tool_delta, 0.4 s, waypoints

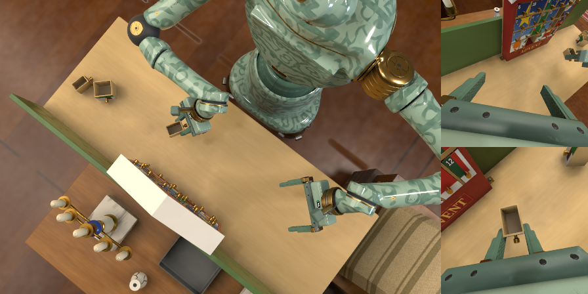R -129 1248 190, -51 83 -21, -37 0 93, 35. L 182 1085 -55, -70 71 -13, -18 0 98, 110. Base. Camera 1335, 0 100 10, 100 0 0

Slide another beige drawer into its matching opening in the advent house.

R596425421528499458465 L500500500 B500500500
